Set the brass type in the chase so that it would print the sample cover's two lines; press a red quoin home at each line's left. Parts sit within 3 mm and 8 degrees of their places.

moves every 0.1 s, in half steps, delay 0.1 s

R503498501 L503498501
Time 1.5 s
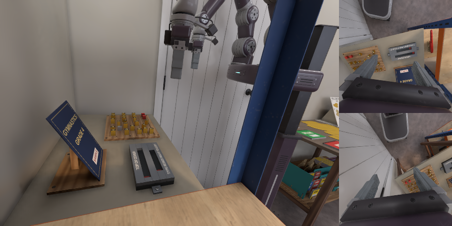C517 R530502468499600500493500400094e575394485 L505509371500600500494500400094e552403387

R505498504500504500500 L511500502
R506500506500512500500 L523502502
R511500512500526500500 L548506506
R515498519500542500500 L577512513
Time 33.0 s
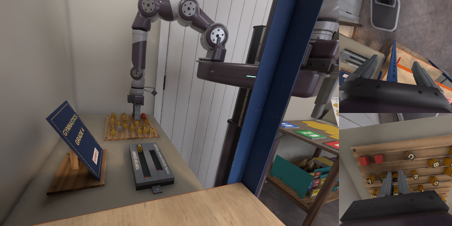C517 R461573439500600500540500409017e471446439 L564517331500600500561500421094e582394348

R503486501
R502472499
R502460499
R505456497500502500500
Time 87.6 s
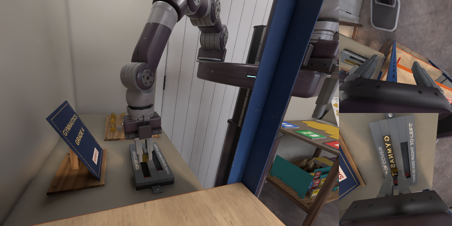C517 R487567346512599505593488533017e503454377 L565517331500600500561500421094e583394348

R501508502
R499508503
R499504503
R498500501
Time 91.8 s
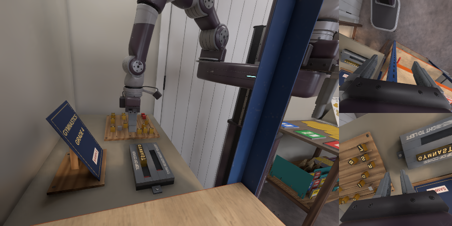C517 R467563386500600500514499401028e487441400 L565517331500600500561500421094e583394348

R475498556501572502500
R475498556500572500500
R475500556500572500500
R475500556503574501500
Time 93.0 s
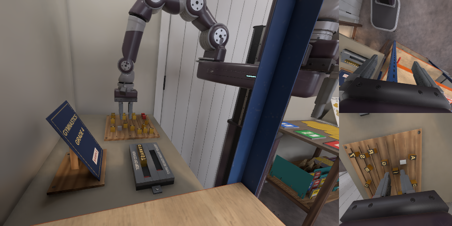C517 R453565416500600499406500466028e476442422 L564517331500600500561500421094e582394348

hold
R503500501500500500500
hold
R503502501
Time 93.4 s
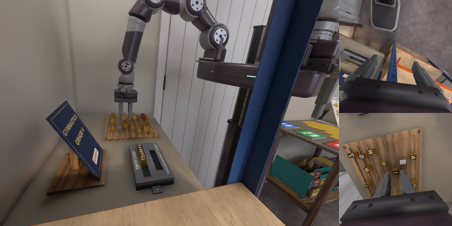C517 R453565416500600500406500466028e476443422 L564517331500600500561500421094e582394348

R503512498
R503520498
R502524499
R503522501
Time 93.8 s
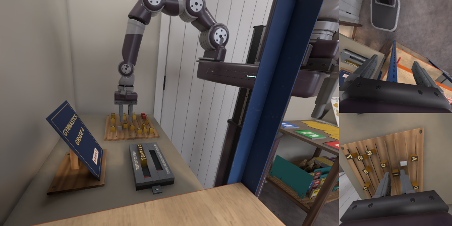C517 R453569415500600500406500466028e475447421 L564517331500600500561500421094e582394348

R503516501
R503510501
R501504502
R501502502
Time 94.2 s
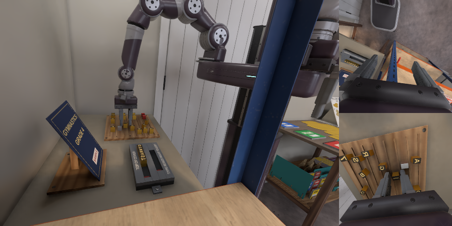C517 R453572415500600500406500466028e474449421 L564517331500600500561500421094e583394348

hold
hold
R502498499500500500482
hold
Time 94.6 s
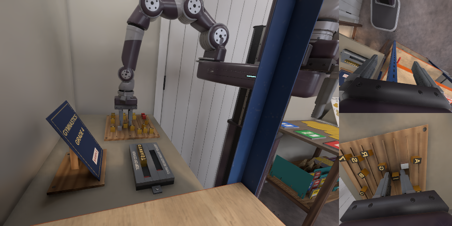C517 R453573416500600500406500466028e474450421 L564517331500600500561500421094e582394348

hold
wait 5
R503496501
R504496499
hold
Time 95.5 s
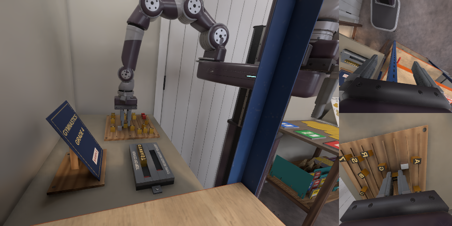C517 R453573415500600500406500466017e474449421 L564517331500600500561500421094e582394348

hold
R500486500
R500472500
R503460501
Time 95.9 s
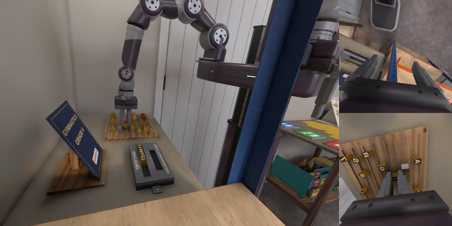C517 R453572415500600500406500466017e475448421 L564517331500600500561500421094e582394348

R507456496
R514464478502500499500
R522478458502500496500
R534490429
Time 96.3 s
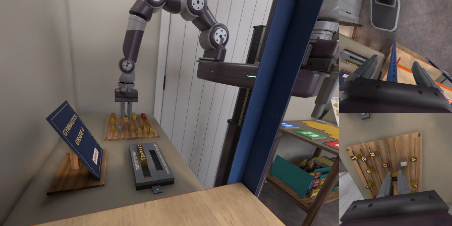C517 R455563412500600500406500466017e478440418 L565517332500600500561500421094e582394348

R547496405502500496500
R555498393501500494500
R560498385501500494500
R561498384501500494500
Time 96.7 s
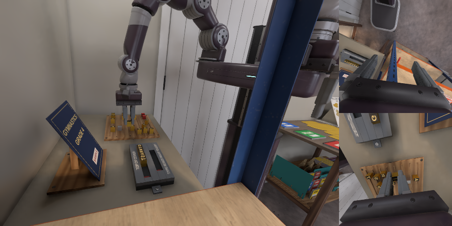C517 R463562394503600502406504466017e484441405 L564517331500600500561500421094e582394348

R560498382498500494500
R560500382498500494500
R559500383500500493500
R556500390500500493500
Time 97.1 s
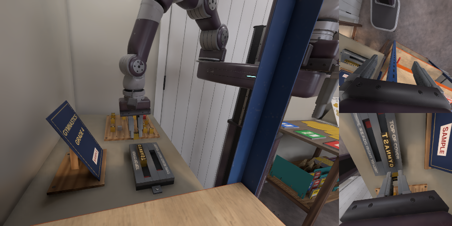C517 R476562367507600504406508466017e495444388 L565517331500600500561500421094e583394348

R551500400
R539506425498500497500
R524510450
R512510475
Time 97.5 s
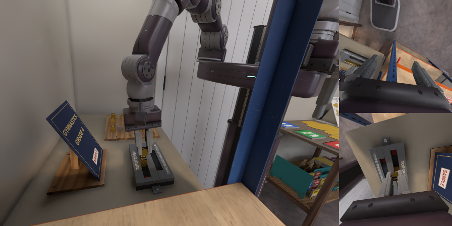C517 R487563346511599505407512466017e504450378 L565517331500600500561500421094e583394348

R504508495499500498500
R500504500
hold
hold
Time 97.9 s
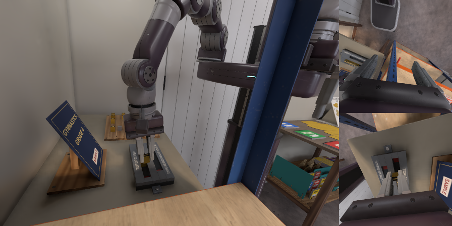C517 R488565343512599504407512466017e504454376 L565517331500600500561500421094e583394348

hold
hold
R499498503
R499498506
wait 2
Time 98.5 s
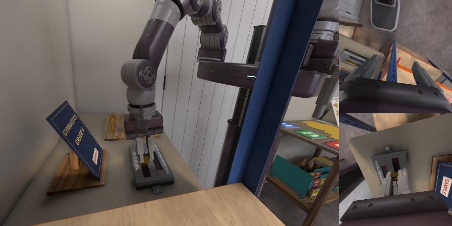C517 R488565343512599504407512466017e504454376 L565517331500600500561500421094e583394348

hold
R501500502
R499506503
R499508503
R499508503
R501508502
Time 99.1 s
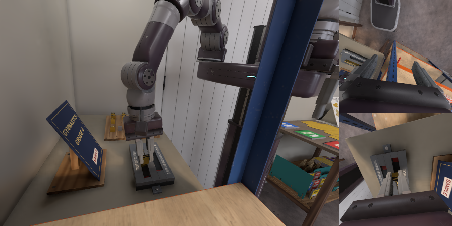C517 R488567343512599504407513466017e504455376 L565517331500600500561500421094e583394348

R501508502
R501508502
R501506502
R498504501
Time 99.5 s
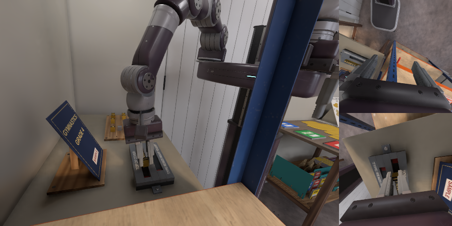C517 R488569343512599504407512466017e504457376 L565517331500600500561500421094e583394348

R496502501
R496500501
R496500501498500504500
R498502501497500507500
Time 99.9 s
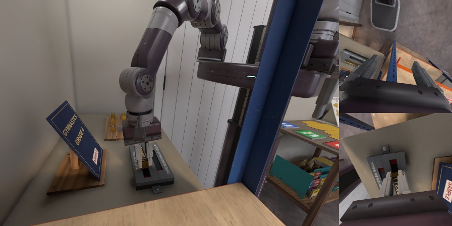C517 R487570343512599504407513466017e504458376 L565517331500600500561500421094e583394348

R500504500496500512500
R501508502496500515500
R501506502495500513500
R501504502496500508500
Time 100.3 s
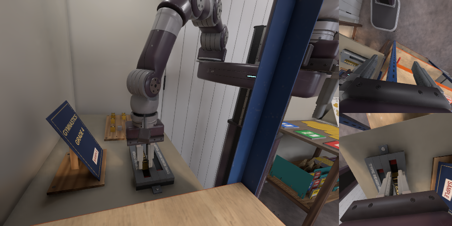C517 R487571343504600502406504466017e506457375 L565517331500600500561500421094e582394348

R501500502498500504500
hold
hold
R501500502500500500510
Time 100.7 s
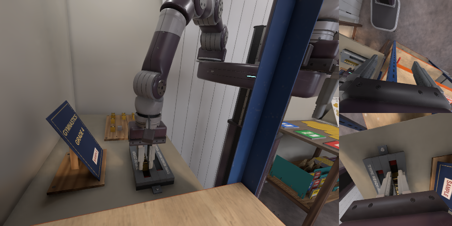C517 R487572343500600500406500466017e507456375 L565517331500600500561500421094e582394348

R501500502500500500506
hold
hold
R499496503
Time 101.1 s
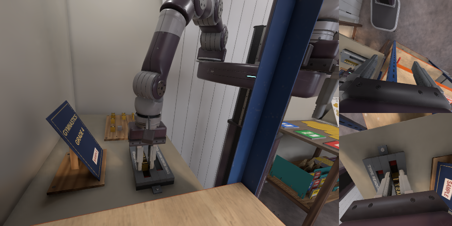C517 R487572343500600500406500466023e507456375 L565517331500600500561500421094e582394348

R499482503
R501468504
R500460510500498500500
R498460523500494500505
